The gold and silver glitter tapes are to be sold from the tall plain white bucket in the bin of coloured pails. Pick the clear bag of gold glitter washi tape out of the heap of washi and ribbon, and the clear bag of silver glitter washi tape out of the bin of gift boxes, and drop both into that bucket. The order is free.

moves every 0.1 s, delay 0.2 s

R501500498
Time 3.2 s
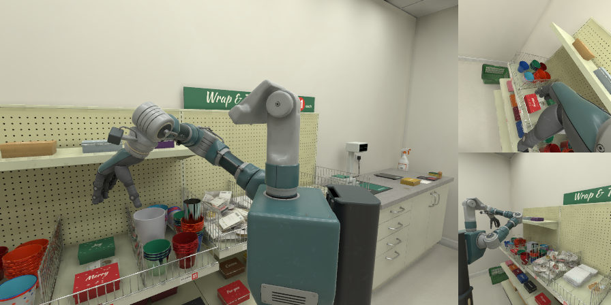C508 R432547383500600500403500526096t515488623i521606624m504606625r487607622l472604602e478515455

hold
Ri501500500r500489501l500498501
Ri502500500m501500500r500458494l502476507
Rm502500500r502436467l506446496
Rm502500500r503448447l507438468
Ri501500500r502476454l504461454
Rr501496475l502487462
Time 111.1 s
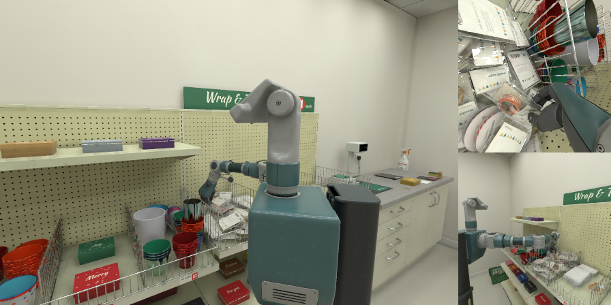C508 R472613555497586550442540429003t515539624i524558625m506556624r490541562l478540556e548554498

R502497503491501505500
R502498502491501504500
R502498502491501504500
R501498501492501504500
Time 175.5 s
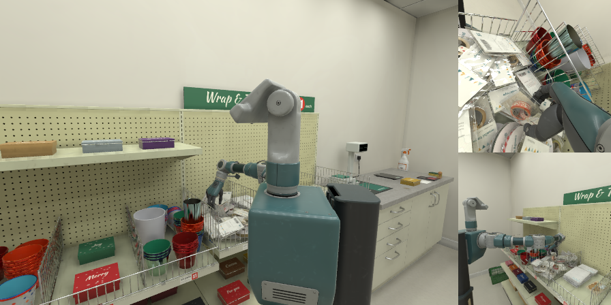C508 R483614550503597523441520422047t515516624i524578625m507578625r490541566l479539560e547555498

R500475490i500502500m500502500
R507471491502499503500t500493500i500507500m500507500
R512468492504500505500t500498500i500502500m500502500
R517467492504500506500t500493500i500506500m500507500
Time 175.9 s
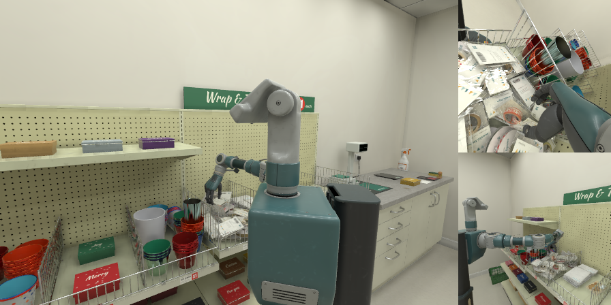C508 R482604546502597524441520422053t515513624i524581625m507581625r490541566l479539560e549554498

R518467493504500506500t500498500i500501500m500501500
R517468493504500507500t500493500i500507500m500507500
R516470494504500506500t500489500i500511500m500510500
R511480496503500504500t500484500i500516500m500516500
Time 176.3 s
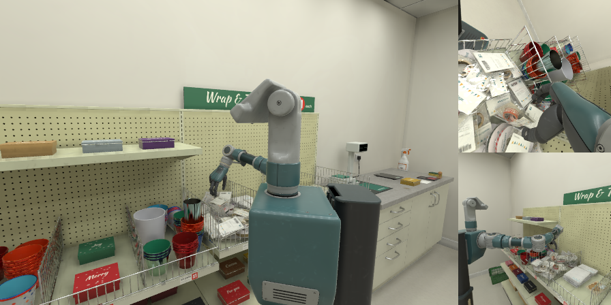C508 R488590544494595530439520423063t515507624i524586625m507586625r490541566l479539560e560554496

Rt500484499i500515499m500516500
hold
Rt500496499
hold
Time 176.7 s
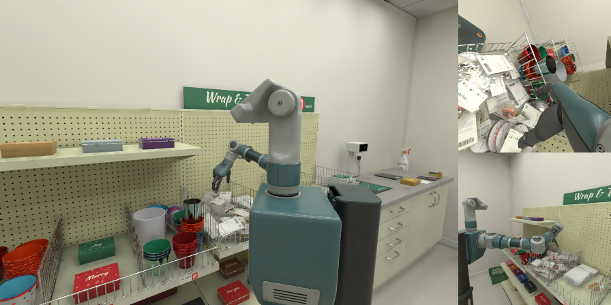C508 R491584543489594533438520424096t515490624i524604625m507604626r490541566l479539560e566555494

hold
hold
hold
R500499498
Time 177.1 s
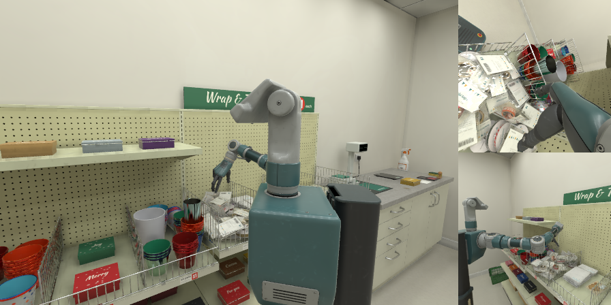C508 R491584543489594533438520424096t515488623i524606624m507606625r490541566l479539560e565555494

hold
hold
hold
hold
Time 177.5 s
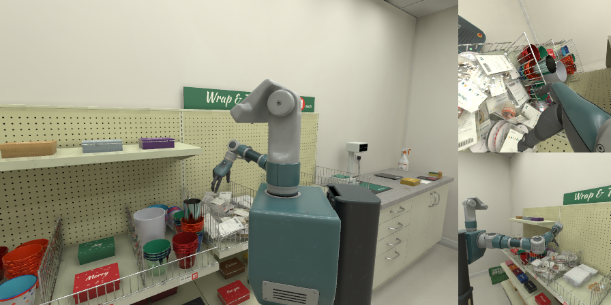C508 R491584543489594533438520424096t515488623i524606624m507606625r490541566l479539560e565555494

done
